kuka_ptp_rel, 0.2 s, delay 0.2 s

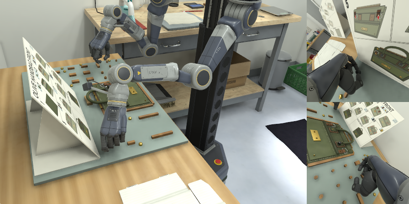R joints 74 17 -52 123 33 -98 -18, 400 -274 73, -1 0 -100, 96 26 0, 11, tips 17 28 106, 18 66 108, 6 43 74, -10 40 66, -22 39 59. L joints -2 55 -22 46 -13 -78 59, 694 174 21, 0 0 -100, -77 -64 0, 4, tips 17 -33 106, 19 -60 108, 7 -43 65, -9 -41 57, -21 -40 52. Torso joints 554. Base. Camera 1077 736 640, -60 -58 -55, -72 70 4

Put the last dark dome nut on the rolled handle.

R: PTP_REL {A1 -0.12, A2 0.26, A3 0.08, A4 0.08, A5 0.17, A6 -0.15, A7 0.25}
R: GRIP(11.5)
L: PTP_REL {A1 2.23, A2 -2.42, A3 -2.30, A4 6.93, A5 4.44, A6 -0.31, A7 -7.52}
L: GRIP(0.0)
L: SET_middle({middle_x 0.0, middle_y -0.9, middle_z -1.0})
L: SET_ring({ring_x -0.3, ring_y -1.2, ring_z -0.5})
L: SET_little({little_x -0.4, little_y -1.2, little_z -1.1})
SET_torso({t1 -1.1})
